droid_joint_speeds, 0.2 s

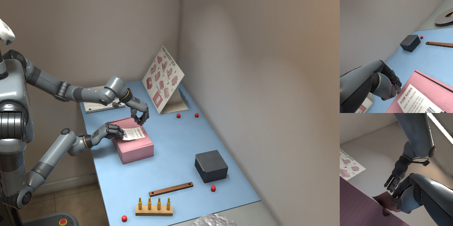R joints -11 14 -50 115 77 53 -88, 493 -18 968, 92 -8 -37, 37 -3 93, 0, tips 17 42 123, 24 54 124, 6 54 124, -13 48 119. L joints 38 17 -42 103 16 -86 41, 588 -19 1014, 1 0 -100, -96 29 -1, 0, tips 16 -42 122, 24 -53 125, 6 -53 124, -13 -51 121. Torso joints 730. Base. Camera 228 -1274 2059, 30 74 -60, 94 -35 4

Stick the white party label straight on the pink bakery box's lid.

[-0.01, 0.02, 0.00, 0.01, -0.01, 0.00, 0.02, 1.00, 0.000, 0.000, 0.000, 0.000, 0.000, 0.000, 0.000, 0.000, 0.000, 0.000, 0.000, 0.000, 0.00, 0.00, 0.00, 0.00, 0.00, 0.00, 0.00, 1.00, 0.000, 0.000, 0.000, 0.000, 0.000, 0.000, 0.000, 0.000, 0.000, 0.000, 0.000, 0.000, 0.000, 0.000, 0.000, 0.00]
